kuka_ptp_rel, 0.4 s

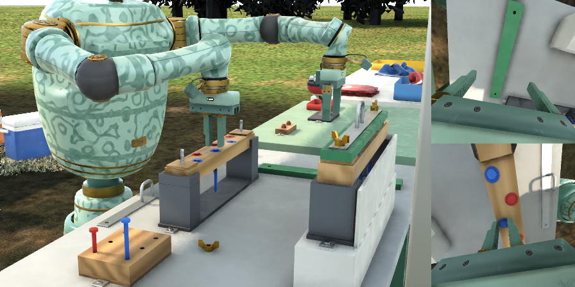R joints 89 23 -80 102 -139 119 -65, 462 -62 160, 0 2 -100, -98 -20 0, 20. L joints 104 39 -95 71 129 -107 78, 600 291 190, 0 -1 -100, 21 -98 1, 110. Torso joints 286. Base. Camera 1234 -1134 486, -57 79 -24, 81 58 0

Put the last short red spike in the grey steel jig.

R: PTP_REL {A1 3.46, A2 12.06, A3 0.56, A4 4.35, A5 4.47, A6 0.15, A7 -7.20}
R: GRIP(25.2)
